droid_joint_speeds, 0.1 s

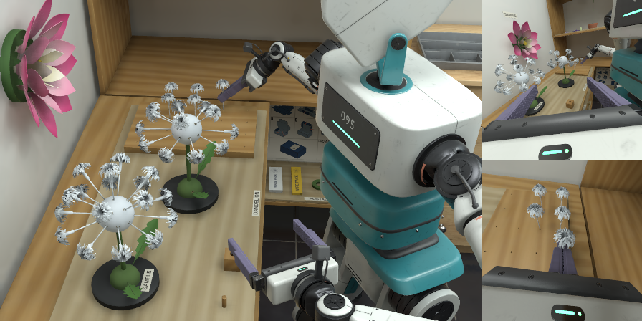R joints -37 23 84 82 -108 65 -48, 96 -776 839, 60 -40 -70, -55 -83 0, 1. L joints 50 72 -66 119 156 -45 90, 360 79 1064, -1 -98 -17, -100 1 0, 128. Torso joints 391. Base. Camera 781 881 1924, -33 -73 -60, -91 41 1

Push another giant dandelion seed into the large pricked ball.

[-0.05, -0.08, 0.23, 0.40, 0.07, 0.37, 0.74, 1.00, -0.01, 0.00, 0.00, -0.01, 0.00, 0.00, -0.02, 0.00, 0.005, 0.000, 0.000, 0.00]
